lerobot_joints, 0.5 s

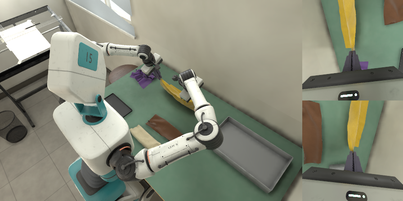R joints 116 31 -106 92 -86 76 -30, 570 -138 183, 36 1 -93, 93 1 36, 2. L joints 109 34 -97 94 88 -82 -29, 566 149 182, 36 0 -93, -93 -1 -36, 2. Torso joints 273. Base. Camera -42 -533 1025, 40 52 -76, 74 -67 -7
{"right_j1.pos": 115.7, "right_j2.pos": 30.9, "right_j3.pos": -106.2, "right_j4.pos": 92.2, "right_j5.pos": -86.2, "right_j6.pos": 75.7, "right_j7.pos": -30.2, "right_grip.pos": 2, "left_j1.pos": 109.1, "left_j2.pos": 33.8, "left_j3.pos": -96.9, "left_j4.pos": 94.0, "left_j5.pos": 87.7, "left_j6.pos": -82.2, "left_j7.pos": -29.2, "left_grip.pos": 2, "t1.pos": 273.1, "forward.pos": 0.0, "left.pos": 0.0, "turn_left.pos": 0.0}

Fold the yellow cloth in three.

{"right_j1.pos": 114.4, "right_j2.pos": 33.3, "right_j3.pos": -106.7, "right_j4.pos": 98.8, "right_j5.pos": -84.6, "right_j6.pos": 76.8, "right_j7.pos": -26.7, "right_grip.pos": 3, "left_j1.pos": 108.0, "left_j2.pos": 35.9, "left_j3.pos": -98.1, "left_j4.pos": 100.2, "left_j5.pos": 90.3, "left_j6.pos": -83.2, "left_j7.pos": -25.5, "left_grip.pos": 2, "t1.pos": 273.4, "forward.pos": -0.2, "left.pos": 0.0, "turn_left.pos": 0.0}
